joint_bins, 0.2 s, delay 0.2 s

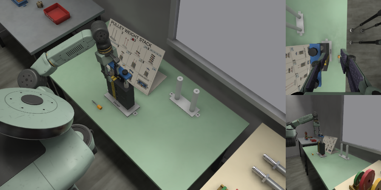R joints -90 109 59 104 52 108 62, 562 183 359, 0 -17 -98, -100 1 0, 42. Torso joints 613. Base. Camera 83 -547 1418, 39 42 -82, 72 -69 -1

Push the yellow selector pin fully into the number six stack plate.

123 128 146 155 160 115 120 88 128 128 128 128
